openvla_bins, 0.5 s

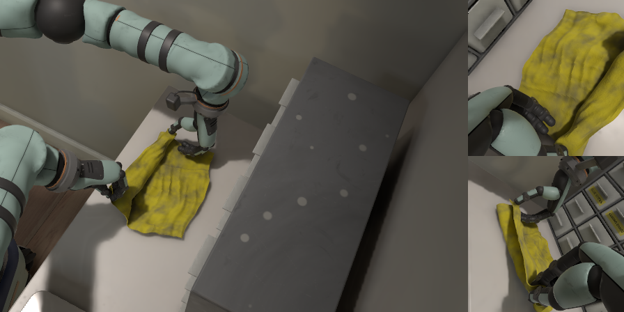R -210 63 875, 2 54 84, 97 -23 12, 0, tips 14 34 105, 20 43 106, 6 39 106. L -106 -33 974, -71 12 70, -48 -80 -35, 25, tips 13 -20 104, 18 -58 105, 4 -57 105. Camera 874, 14 -48 -86

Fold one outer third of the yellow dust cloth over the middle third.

128 128 128 128 128 128 0 128 128 128 128 128 128 128 128 128 124 118 120 99 180 110 75 128 128 128 128 130 128 128 128 128
